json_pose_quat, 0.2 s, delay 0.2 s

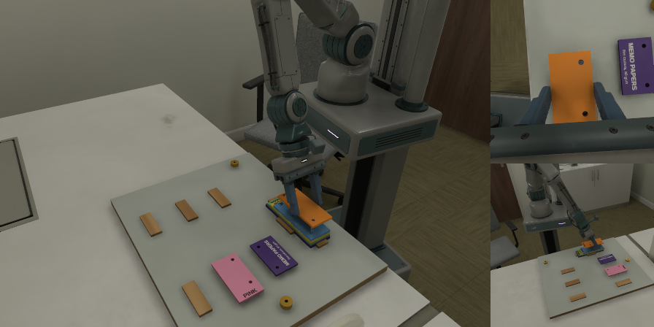R 360 310 92, -6 41 -91, 99 16 1, 57. Base. Camera 754 865 645, -33 -77 -55, -92 40 0
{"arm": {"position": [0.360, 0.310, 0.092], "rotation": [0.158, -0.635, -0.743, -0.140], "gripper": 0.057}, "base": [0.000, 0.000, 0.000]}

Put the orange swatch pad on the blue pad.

{"arm": {"position": [0.360, 0.311, 0.089], "rotation": [0.159, -0.635, -0.743, -0.140], "gripper": 0.049}}
